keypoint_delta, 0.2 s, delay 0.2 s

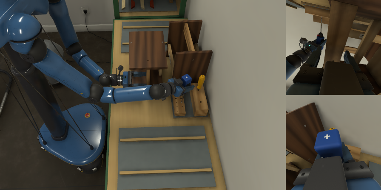R 248 1083 872, 79 35 50, 53 0 -85, 46. L 11 1137 947, 100 0 1, -1 0 100, 76. Base. Camera 1278, 0 80 59, 100 0 0

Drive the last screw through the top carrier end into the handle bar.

R500504500505501491495501508 L521501497496499508502499508 B500500500
